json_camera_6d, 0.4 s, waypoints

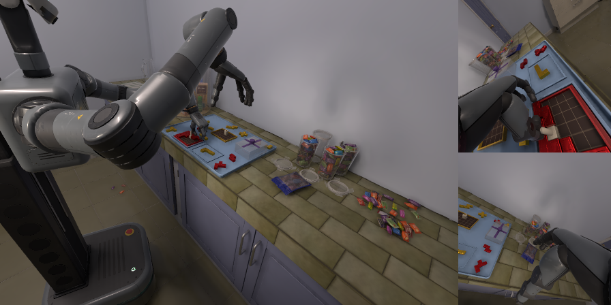R 1 -169 681, -7 84 54, 90 -19 40, 96, tips 17 -11 123, 29 104 124, 6 105 125, -18 105 121. L -167 -85 1150, -8 84 54, -80 -38 47, 16, tips 17 -23 108, 26 -68 110, 6 -45 64, -14 -43 57. Base. Camera 1345, 8 -84 -54
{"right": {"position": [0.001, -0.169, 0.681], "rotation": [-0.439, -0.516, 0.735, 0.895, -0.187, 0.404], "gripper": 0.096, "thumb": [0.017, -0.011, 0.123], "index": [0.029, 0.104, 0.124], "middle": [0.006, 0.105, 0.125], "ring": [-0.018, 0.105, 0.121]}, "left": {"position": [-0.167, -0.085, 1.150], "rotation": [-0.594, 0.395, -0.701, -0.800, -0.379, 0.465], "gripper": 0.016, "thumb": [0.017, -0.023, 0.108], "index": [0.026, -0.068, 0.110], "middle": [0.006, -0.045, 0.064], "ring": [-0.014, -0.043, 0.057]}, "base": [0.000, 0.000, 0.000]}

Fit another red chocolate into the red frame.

{"right": {"position": [0.001, -0.169, 0.681], "rotation": [-0.439, -0.516, 0.735, 0.895, -0.187, 0.404], "gripper": 0.096, "thumb": [0.017, -0.011, 0.123], "index": [0.029, 0.104, 0.124], "middle": [0.006, 0.104, 0.125], "ring": [-0.018, 0.105, 0.121]}, "left": {"position": [-0.165, -0.083, 1.154], "rotation": [-0.594, 0.394, -0.701, -0.800, -0.379, 0.465], "gripper": 0.001, "thumb": [0.018, -0.031, 0.105], "index": [0.025, -0.059, 0.106], "middle": [0.006, -0.045, 0.064], "ring": [-0.013, -0.043, 0.058]}, "base": [0.000, 0.000, 0.000]}
